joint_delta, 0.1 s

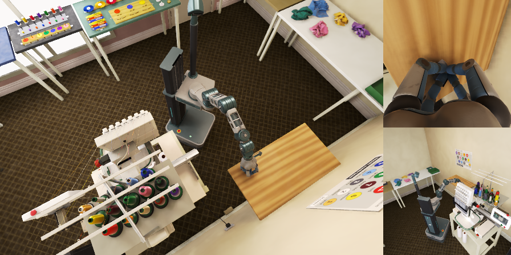R joints 29 11 38 73 -2 35 44, 682 -469 22, 45 -34 -83, 4 -92 40, 7, tips 0 -14 154, 10 0 153, 0 12 154, -11 0 153. Torso joints 591. Base. Camera 390 -826 1338, -16 34 -93, 90 43 1

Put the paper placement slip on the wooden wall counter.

R500500500500500500500497t500499501i501500501m500500499r499500500 B500500500
